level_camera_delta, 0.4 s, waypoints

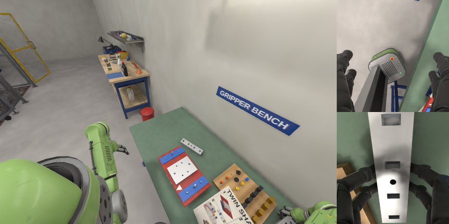R 664 868 80, 0 100 0, 35 0 -94, 43, tips 18 -29 146, 18 30 146, -18 30 146, -18 -29 146. L -322 646 337, 0 100 0, 76 0 66, 126, tips 18 74 147, 18 -74 147, -18 -74 147, -18 74 147. Base. Camera 891, 0 64 77, 100 0 0

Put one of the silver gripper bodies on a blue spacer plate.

R490430510500499501485t500530488i500457479m500457479r500542480 L500500500500502500500 B501500500
